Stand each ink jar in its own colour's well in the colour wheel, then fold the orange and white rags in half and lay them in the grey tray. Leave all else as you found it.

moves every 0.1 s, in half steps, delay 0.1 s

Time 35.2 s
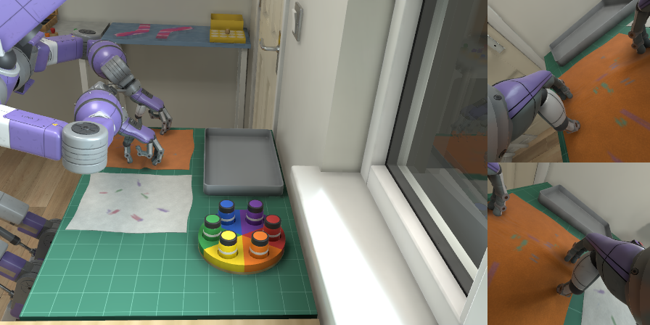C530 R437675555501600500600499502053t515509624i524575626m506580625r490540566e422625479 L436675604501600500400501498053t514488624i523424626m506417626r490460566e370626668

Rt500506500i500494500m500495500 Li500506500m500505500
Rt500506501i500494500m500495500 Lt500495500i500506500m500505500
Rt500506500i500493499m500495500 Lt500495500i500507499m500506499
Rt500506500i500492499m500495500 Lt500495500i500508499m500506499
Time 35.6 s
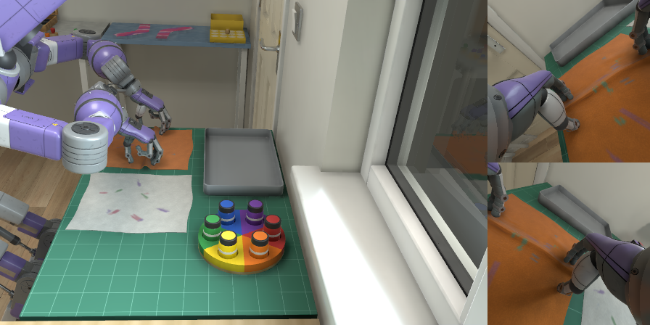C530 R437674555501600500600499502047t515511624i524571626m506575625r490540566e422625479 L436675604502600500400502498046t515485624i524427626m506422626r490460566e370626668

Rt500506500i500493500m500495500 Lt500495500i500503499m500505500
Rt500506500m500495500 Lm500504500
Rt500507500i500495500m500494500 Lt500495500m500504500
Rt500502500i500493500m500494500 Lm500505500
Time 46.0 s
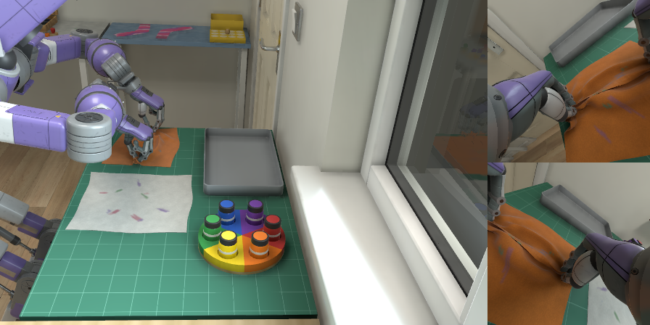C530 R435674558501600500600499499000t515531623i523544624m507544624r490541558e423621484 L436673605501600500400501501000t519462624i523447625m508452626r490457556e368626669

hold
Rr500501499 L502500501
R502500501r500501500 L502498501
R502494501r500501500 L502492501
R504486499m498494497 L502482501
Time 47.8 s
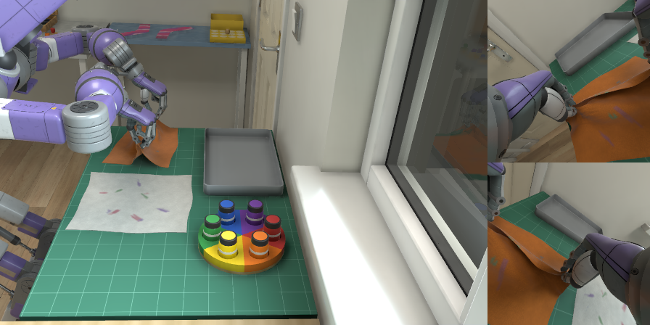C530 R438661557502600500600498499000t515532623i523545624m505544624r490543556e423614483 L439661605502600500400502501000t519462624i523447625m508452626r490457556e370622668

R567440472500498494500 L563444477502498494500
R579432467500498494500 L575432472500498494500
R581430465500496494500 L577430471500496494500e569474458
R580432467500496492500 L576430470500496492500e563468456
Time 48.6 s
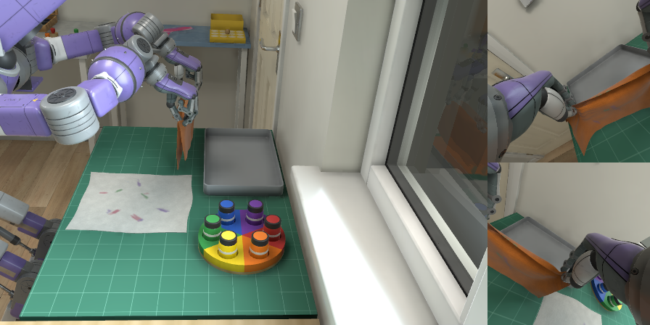C530 R472636545512599500599488503000t515532623i523545624m505544624r490543556e419603472 L470636594511599500401511498000t519462624i523447625m508452626r490457556e396615652

R604488480502498480500 L602488480500498477500e541500452
R605500483502498478500 L603500482500498477500e536504454
R607504484500498477500 L605504485500498477500e535508452
R606508485500498477500 L605506485500498477500e534508448
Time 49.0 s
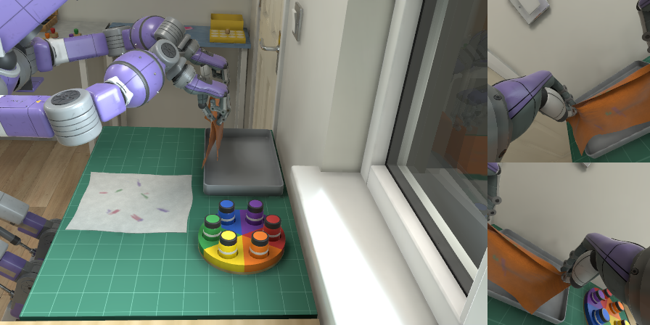C530 R495633540525597501597475504000t515532623i523545624m505544624r490543556e420604474 L493633589525597501403525496000t519462624i523447625m508452626r490457556e405614641

R606510487500498477500 L605508485500498477500
R599522490502500480500 L597520489502500480500
R589534495501500484500 L589534495501500482500
R573550501500500487500 L573550501500500485500
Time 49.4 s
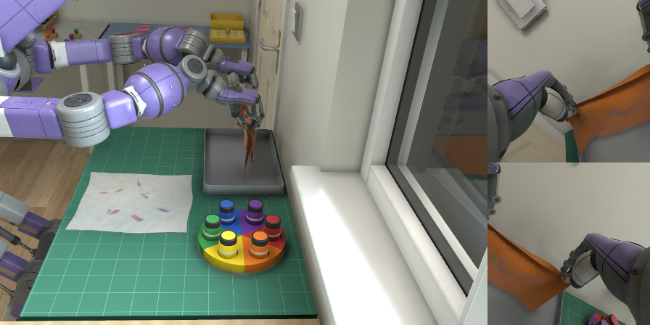C530 R517635537538592502592462504000t515532623i523545624m505544624r490543556e422609481 L515635586538593502408538496000t519462624i523447625m508452626r490457556e412616628

R553560503501500490500 L554560501501500490500
R524564503 L527564502
R499564504 L499564502
R475560501 L475560501e485530531
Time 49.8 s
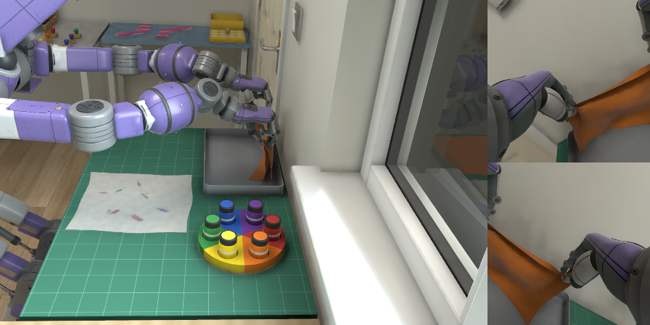C530 R526647537543590502590457504000t515532623i523545624m505544624r490543556e424616488 L524647586543590502410543496000t519462624i523447625m508452626r490457556e416622620

R459556498500500500500 L459556498499500502500
R451552498499500502500 L451552498
R446550499501500504500 L447548497499500504500
R444546498501500504500 L444544498499500504500
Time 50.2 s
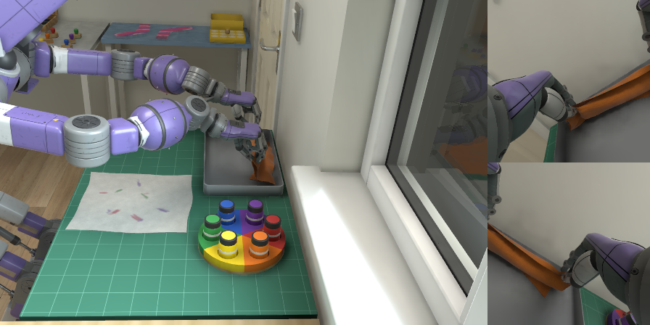C530 R518659537543590502590457504000t515532623i523545624m505544624r490543556e423622481 L515659586542591502409542496000t519462624i523447625m508452626r490457556e412629627

R445542496499500504500 L444542498499500504500
R449538497499500504500 L449538497
R451536498 L451536498501500504500
R457528498499500504500 L457530498e483508522
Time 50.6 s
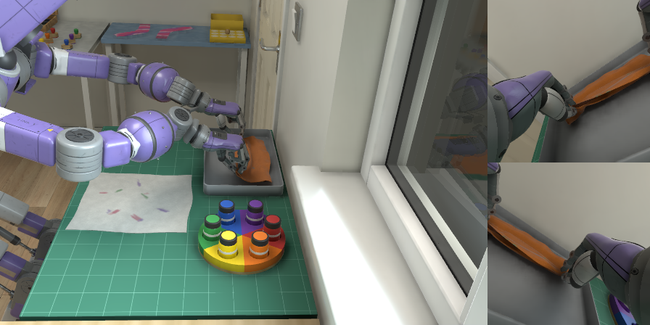C530 R506668537540591502591459504000t515532623i523545624m505544624r490543556e420626474 L504668585540591502409540495000t519462624i523447625m508452626r490457556e407635635

R467522499t502515496 L467520499i499506498
R481512501t501511498i499500500m501501499r500499502 L482512499t498491496i500502498m498504496r500500502
Rt501502500i502511502m501513501r500499505 L494506498499500502500t497501499i500494500m499493499r500502506
Rt500496501i501519502m501516501r500496508 Lt497509501i500489501m500484500r500501507
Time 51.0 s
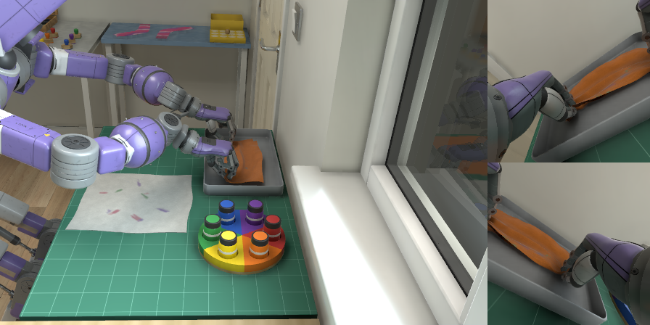C530 R500672536539592501592461504000t515533624i523546624m506546624r490543557e418628470 L498672585539592502408539496000t518462624i523446624m507451626r490457557e404637638

Rt500493501i501519501m500519501r500498507 Lt496511501i500488501m499483500
Rt499494501i500513500m500512501r500499505 Li500492501r500501505
Ri499505500m500506500 Lt499504500i500497500m499495500
Rm500501500r500500502 Lm500499500
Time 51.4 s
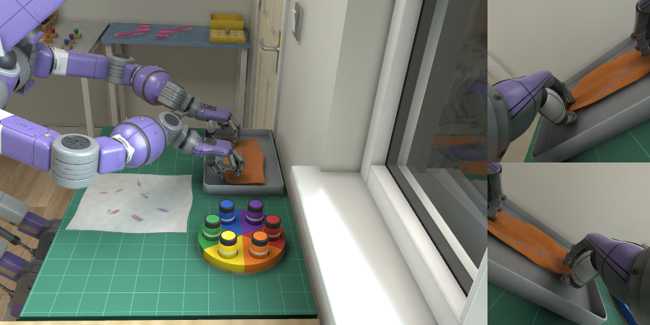C530 R500672536539592501592461504022t515528624i524566625m506565625r490540565e418628470 L498672585539592502408539495022t515472624i523434625m506434625r490459564e404637638

Rr500500501
Ri500499500 Lm500501500
Lt500499500
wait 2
R494500498501500511500 L494500500499500510500
R488500499500500523500 L487500500498500522500
R484498497499500531500 L484498499499500531500
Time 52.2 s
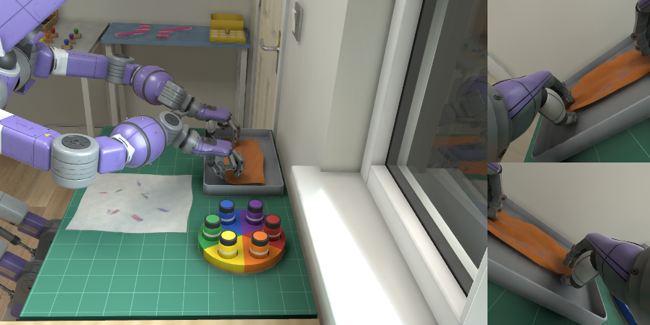C530 R500672536536593502593463504022t515528624i524565626m506566625r490540566e418628470 L497672585536593502407536495022t515471624i523434625m506435625r490460566e404636638

R481494501499500533500 L482496499499500533500
R484478499498500529500 L484480499498500529500
R482460499498500522500t500497500i500503500m500502500 L484460499500500523500t500504500i500497500m500497500
R469448493499500516500t500492500i500508500m500508500 L469446493499500516500t500509500i500491500m500491500
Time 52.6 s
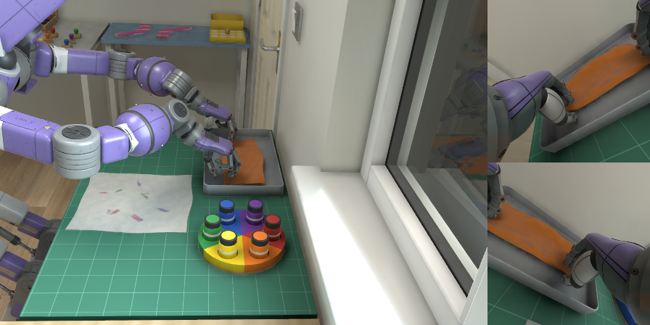C530 R495670536515599501599485505022t515528624i524565626m506566625r490540566e420622472 L493670585515599500401515495022t515471624i523434625m506435625r490460566e407631636

R452444486500500513500t500487500i500513500m500513500 L451442483500500513500t500514500i500486500m500486500e502464507
R431454471500500513500t500483500i500517500m500517500 L431454471500500513500t500517500i500483500m500483500e497470512
R418472459499500512500t500483500i500516500m500516500 L418472461499500512500t500516500i500485500m500484500e498482508
R414488444499500510500 L416488444500500508500m500490500e502494499
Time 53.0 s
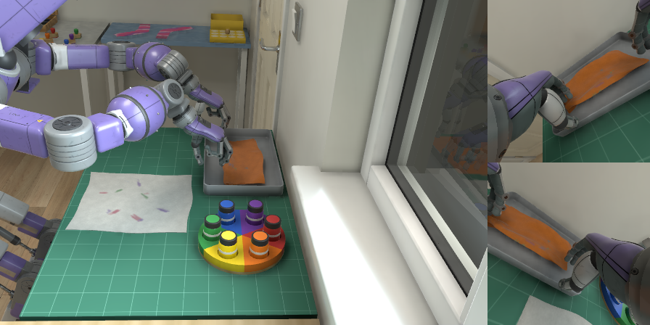C530 R485659533505600501600495505047t515516625i524578626m506578625r490540566e418616467 L482659582504600500400504495048t515484624i523421625m506421625r490460566e407625637

R422502431 L424500432501500504500e511500483
R428510420 L430510419e517508470
R435516416 L435516416499502502500e523508457
R437520415499502502500 L437520415
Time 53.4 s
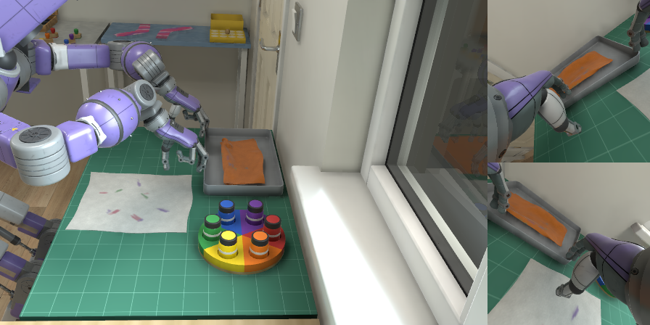C530 R468658519501600500600499505069t514505625i524588626m506588625r490540566e407615450 L466658568501600500400501495068t515495624i523412625m506412625r490460566e409624635

R437520415 L439518415
R439518415 L441518416
R437520415 L440518414
R439518417 L441518416500502500500e520510427
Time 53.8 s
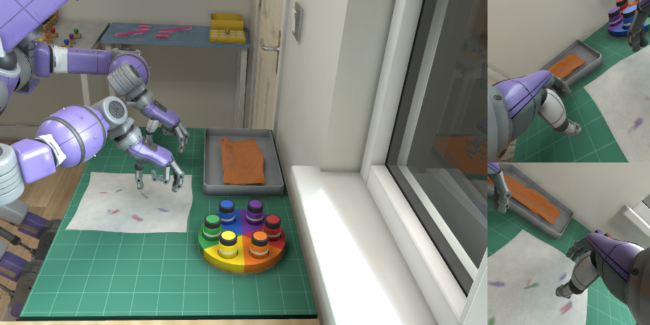C530 R454663501500600500600500504069t514504625i524588626m506588625r490540566e390618434 L452663550500600500400500496069t515495624i523412625m506412625r490460566e414627623

R443516423499502502500 L443516423e518492432
R457512441 L457512441e513476448
R473508463 L475508464e510472467
R487504481500500500500 L489504482e505482485
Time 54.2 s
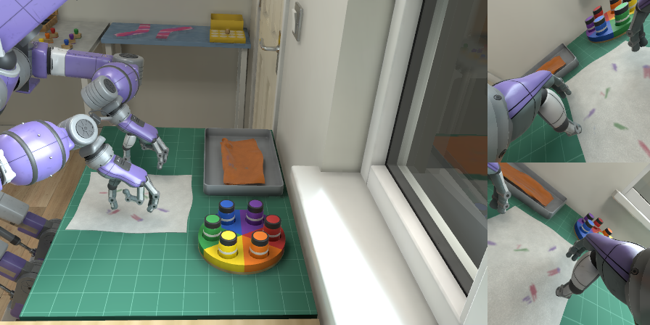C530 R442666485500600500600500503069t514504625i524588626m506588625r490540566e370618425 L441666534501600500400501497069t515495624i523412625m506412625r490460566e418626608

hold
R500500500
hold
R502504501 L501504502
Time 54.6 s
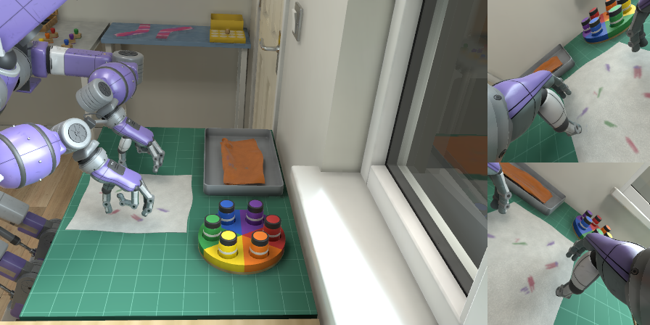C530 R441666483500600500600500503069t514504625i524588626m506588625r490540566e367617424 L439666531500600500400500497069t515495624i523412625m506412625r490460566e418624606

R502518501 L501518502
R501534502501500498500 L501534504501500498500
R501536502 L501536502
R500528500 L500530500
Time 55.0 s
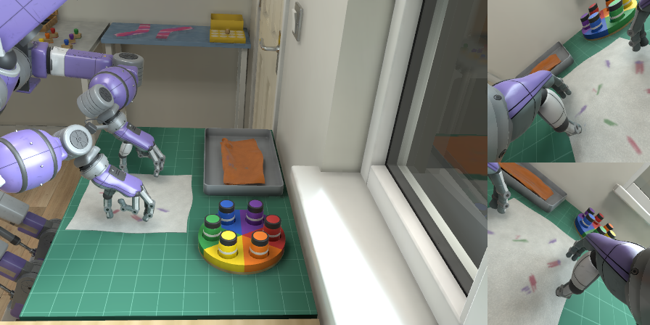C530 R441671483501600500600499503069t514504625i524588626m506588625r490540566e367618424 L440671532501600500400501497069t515495624i523412625m506412625r490460566e418626607

R500520500 L500520500
R500512500 L500512500
R500506500
Rt501501500
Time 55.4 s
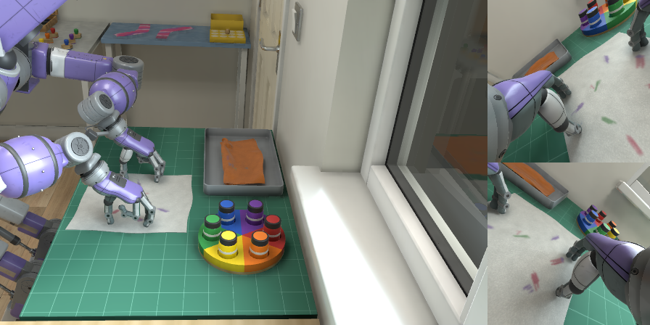C530 R441675483501600500600499503069t514504625i524588626m506588625r490540566e367619424 L440675532501600500400501497069t515495624i523412625m506412625r490460566e418629607

Rt501502500i500498500m500497500 Lt500496500i500503500m500503500
Rt501505500i500496500m500495500 Lt500494500i500505500m500505500
hold
Ri500496500m500495500 Lt500494500i500505500m500505500
Rt500505500i500496500m500495500 Lt500494500i500505500m500505500
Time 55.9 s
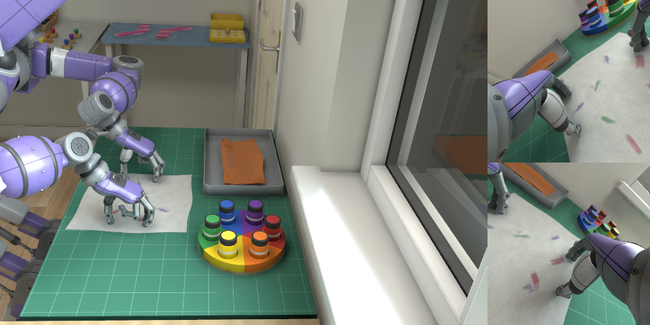C530 R441675483501600500600499503065t515505624i524585626m506586625r490540566e367619424 L440675532501600500400501497063t515493624i523416625m506414625r490460566e418629607

Ri500496500m500495500 Li500505500m500505500
Rt500505500i500495500m500495500 Lt500494500i500505500m500505500
Rt500505500i500495500m500495500 Li500505500m500505500
Rt500506500i500495500m500495500 Lt500495500i500505500m500505500
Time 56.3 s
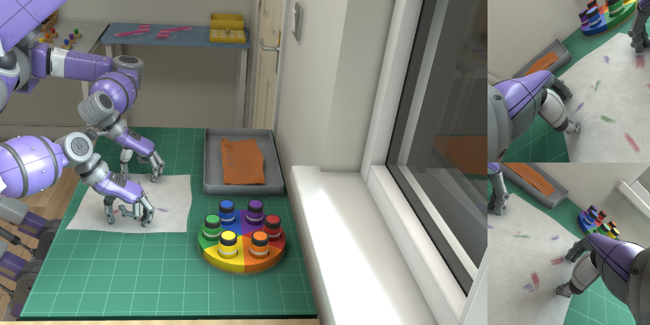C530 R441675483501600500600499503060t515507624i524579626m506583625r490540566e367619424 L440675532501600500400501497056t515490624i523422625m506417625r490460566e418629607

Ri500494500m500495500 Lt500495500i500505500m500505500
Rt500506500i500494500m500495500 Lt501495500i500505500m500505500
Ri500494500m500495500 Lt501495500i500505500m500505500
Rt501506500i500494500m500495500 Lt500495500i500505500m500505500
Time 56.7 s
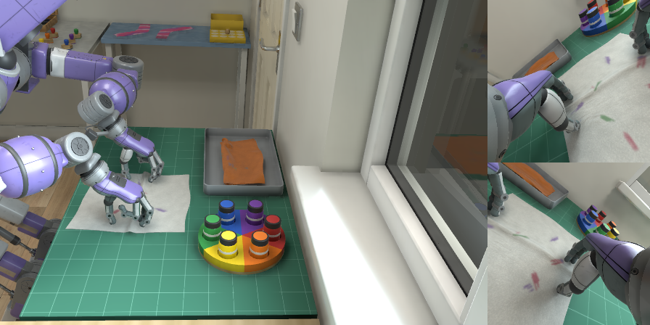C530 R441674483501600500600499503052t514509624i524573626m506579626r490540566e367619424 L440675532501600500400501497049t515488624i523428625m506420626r490460566e418629607

Ri500493500m500494500 Lt500495500i500505500m500506500
Rt500506500i500493499 Lt500495500i500505500
Rt500506500i500492499m500494500 Lt500495500i500505500m500506500
Rt500506500i500492499m500494500 Lt500495500i500505500m500506499
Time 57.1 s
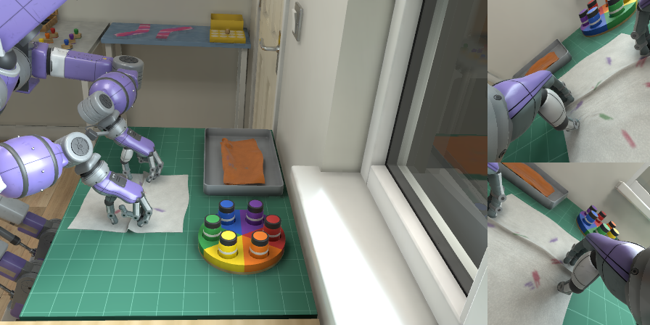C530 R441674483502600500600498503043t515513624i524568626m506573626r490540566e367619424 L440674532502600500400502497042t515485624i523434626m507423626r490460566e418629607

Ri500495500 Lt500494500i500506500m500506499
Rt500506500i500495500m500494499 Li500506500m500506500
Rt500506500i500495500m500493499 Lt500494500i500506500m500505500
Rt500507500i500495500 Lt500494500i500507499m500505500
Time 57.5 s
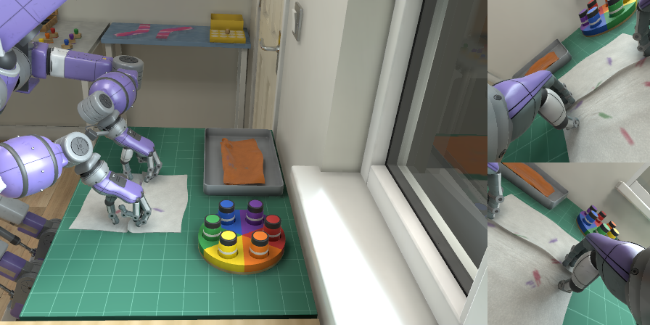C530 R441674483501600500600499503033t515516625i524560625m507569626r490540566e367619424 L440674532501600500400501497033t515482625i524439626m507430625r490460566e418629607

Rt500507500i500495500m500495500 Lt500494500i500508499m500506500
Rt501504500i500495500m500495500 L498506499t500494500i500503499m500505500
Rt501503500i500494500m500495500 Lt500493500m500505500
Ri500494500m500495500 Lt501492500m500506500
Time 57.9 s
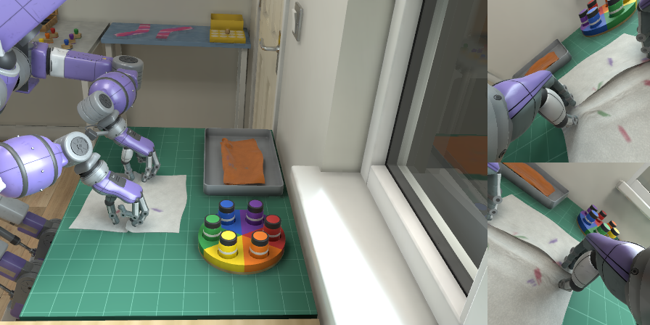C530 R441674483501600500600499503025t515518625i524554626m507562625r490540566e367619424 L439674532501600500400501497023t514478625i524444626m507436626r490460566e418629607

Ri500494499m500495500 Lt501496500m500506500
Ri499494498m500495500 Lt501497499m500506500
Rm500495500 Lm500506500
Rm500495500 Lm500506500
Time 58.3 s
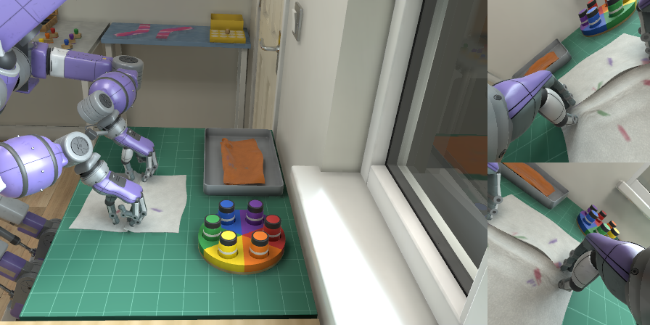C530 R441674483501600500600499503019t515518625i524547625m507556625r490540566e367619424 L439674532501600500400501497019t514477625i524443625m507442626r490460566e418629607

Rm500494500 Lm500507499
Rm500494499 Lt500492499i499503499m499503498
Rm500493499 Lt501486497i499506498m499505497r500500498
Rt500513498m499496498r500500499 Lt501480495i498509497m499507496r500500497
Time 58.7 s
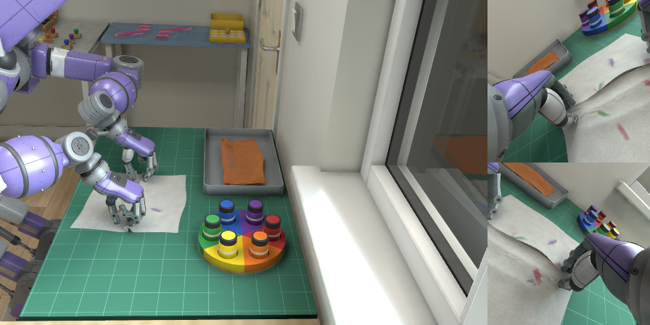C530 R441674483501600500600499503016t515518625i523546624m507551626r490540566e367619424 L440675532501600500400501497014t515474624i523444625m506446625r490460566e418629607

Rt501520496i499497499m499495497r500500497 Lt501482495m499507497
Rt502525494i498494497m499493495 Lr500500497
Ri498493497r500500497 Lt501489497i499505498m500505498r500500497
Rm499495498r500500497 Li499506499m500505498
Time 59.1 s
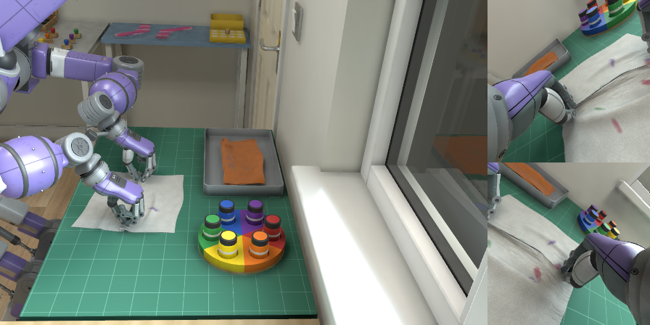C530 R441675483501600500600499503000t516537621i523544623m506545622r490540563e367619424 L440675532501600500400501497000t516464623i523448624m505450624r490460562e418629607

Rt501508498 Lt501488496i499506498m500506497r500500497
Rr500500497 Li499507498m499507497
Rt501509498m500496499r500501497 Lt501487496i499507497r500499497
hold
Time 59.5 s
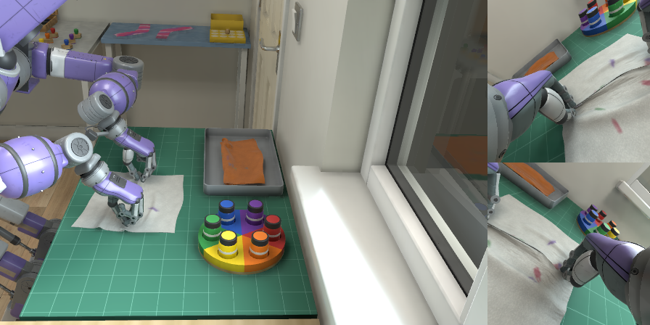C530 R441675483501600500600499503000t516538622i524544624m505543622r490540560e367619424 L440675532501600500400501497000t516464623i523449625m506450624r490460559e418629607

Rt501509497r500501497 Li498507497m500507497
Rt501509497m499496498r500501498 L499502502r500499499
R500500500t501510497r500501498
Rr500501499 L500500500t500486496i499508498r500499499
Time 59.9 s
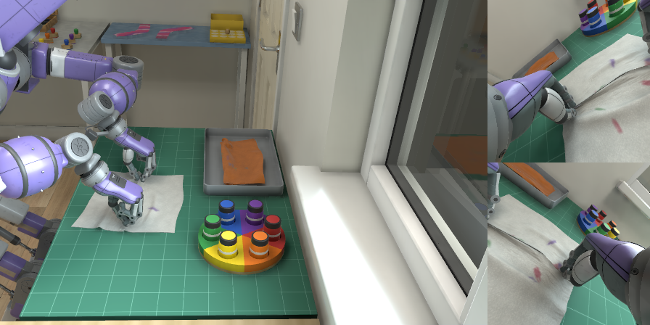C530 R441675483501600500600499503000t515539622i524545624m505542622r490542557e367619424 L440675532501600500400501497000t516464623i523449625m506451624r490458557e418629607

R502498501r500501499 Lr499499499
R502494501 L500496500
R502490501 L500492500t500484495i498509497m499508497
R504480499 L502480501
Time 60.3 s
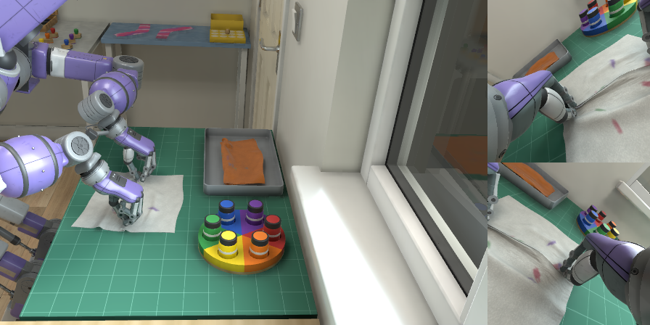C530 R441674483501600500600499503000t515540622i524545624m504541622r490543556e367619424 L440674532501600500400501497000t517465624i524450625m506451624r489457556e418629607

R506466500 L506466502m499509496e503476503
R506456500 L506456502t500482494e504470501
R504454501 L506454500i497509497e502472499
R504468501i497497498m502501499 L502468499
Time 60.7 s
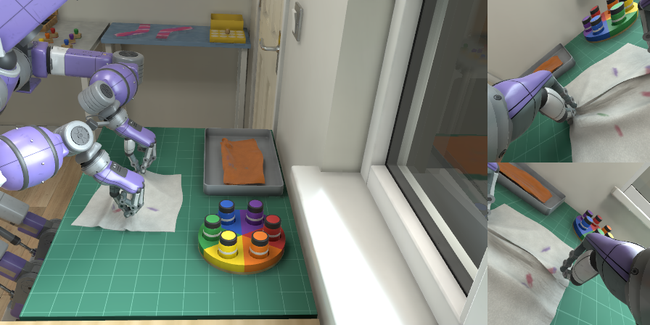C530 R442666483501600500600499503000t515540622i524545624m504541622r490543556e368618424 L441666532501600500400501497000t516463624i524451625m504456623r489457556e418624607

R502486501t501504499i498499499m502503500r500501499 L501486498
Rt500496502i499502501m502506502 Lm501503499
Rt499495501i500501500m500505502r500500501 L502500501
Rt499495501r500499503 Li497510496
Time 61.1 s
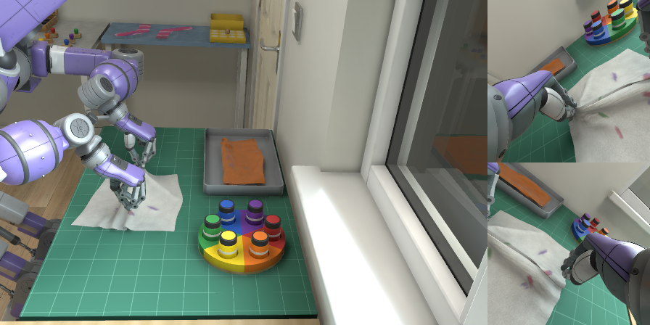C530 R443663483501600500600499503000t516539623i524549625m506546623r490544555e368617424 L441664532501600500400501497000t515460623i524451625m505457623r489457556e419622607

Rr500498504 Lt502486495m500504498
Rt501506498i499498499m500497498 Lt501486495
Rt502513496i499497498m500494497
Rt502511497i499498499m500495498r500501498
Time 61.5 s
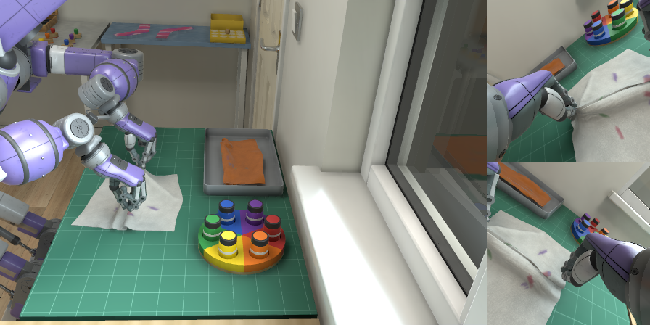C530 R443663483501600500600499503000t515536623i522545624m506547624r490542559e368617424 L441664532501600500400501497000t516460623i525451625m507457623r489457556e419622607

Rt501501500i501503501m500501501
R493502502500502500500t501497501i502506502m500504502r500500498 L497500503500502500500
R474506509500508500500t500490501i503515503m501513502r500499502 L488500507500508500500
R464510515500512500500t500483501i503526503m501524502r500499505 L483502508500512500500
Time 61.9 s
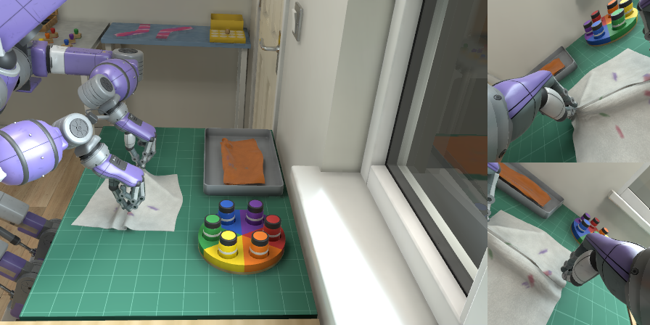C530 R441664483501600500600499502000t515536623i523547624m506548625r490542557e368617424 L441664533501600500400501498000t516460623i525451625m507457623r489457556e418622607

R476512510t500481501i501527501m500527501r500499505 L491508503
R493514502i500522498m500521499r500499506 L498512501
R500516500i499513498m500511499r500499505 L500514500
R500514500i499506499 L500514500
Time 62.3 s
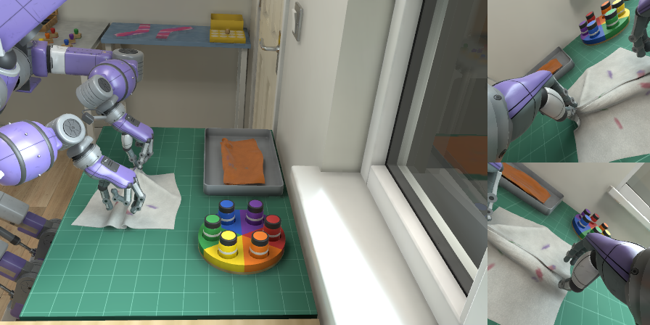C530 R437666485501600500600499497044t515517625i524575626m506577625r490541563e367618424 L439665533501600500400501502000t516460623i525451625m507457623r489457556e418623609

R500512500 L500512500
R500510500 L500510500
R500510500 L500510500
R500510500 L500510500
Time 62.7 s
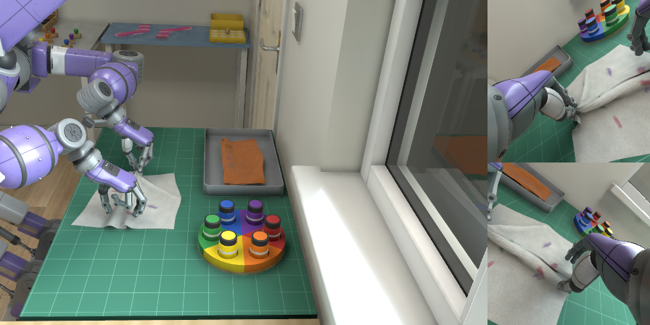C530 R437669485501600500600499497049t515515625i524579625m507579625r490540566e367618424 L439668533501600500400501502000t516460623i525451625m507457623r489457556e418625610

R500512500 L500512500
R500514500 L500514500
R500516500 L500518500
R500518500 L500518500
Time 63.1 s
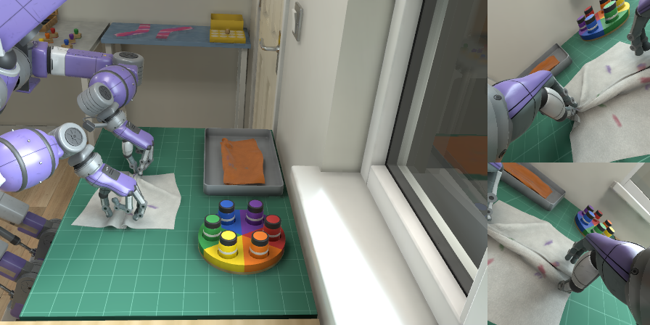C530 R437672485501600500600499497049t515515625i524579625m507579625r490540566e367619424 L439670533501600500400501502000t516460623i525451625m507457623r489457556e418626610

R500516500 L500516500
R500512500 L500512500
hold
hold
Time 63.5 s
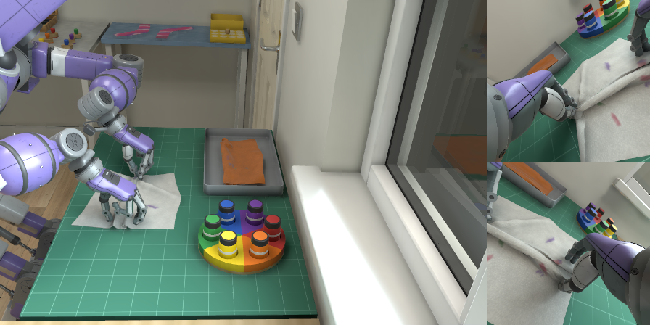C530 R437674485501600500600499497049t515515625i524579625m507579625r490540566e367619424 L439673533501600500400501502000t516460623i525451625m507457623r489457556e417628610

Rt500506500i500496500m500496500
Ri500495500m500495500
Ri500495500
Rt501506500i500495500m500495500
Rt501502499i500495500m500495500
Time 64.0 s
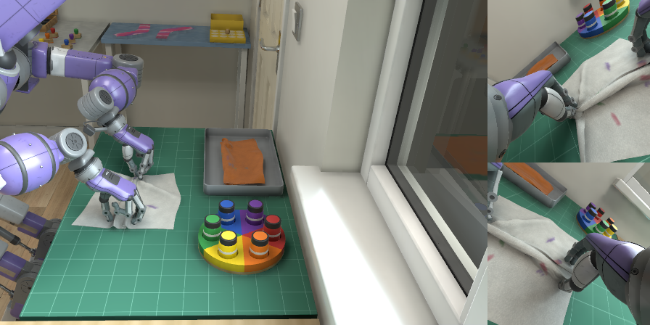C530 R437674485501600500600499497043t514517625i524574625m507575625r490540566e367619424 L439673533501600500400501502000t516460623i525451625m506457623r489457556e417628610

Ri500495500
Ri500495500m500495500
Rt500501500i500495500m500496500
Ri500495500m500495500
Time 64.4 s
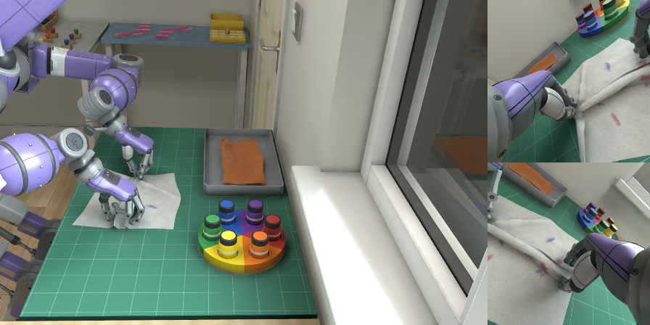C530 R437675485501600500600499497037t515517624i524569625m507569625r490540566e367619424 L439673533501600500400501502000t516460623i525451625m506457623r489457556e417628610

Ri500494500m500495500
Ri500494500m500495500
Ri500494500m500495500
Ri500493499m500495500
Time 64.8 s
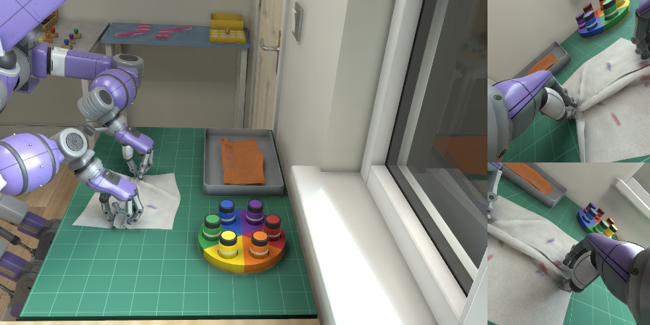C530 R437674485501600500600499497032t515517624i524564626m507563625r490540566e367619424 L439673533501600500400501502000t516460623i525451625m506457623r489457556e417628610

R500502500i500492499m500495500
Ri500492499m500495500
Ri500494500m500495500
Ri499494500m500495500
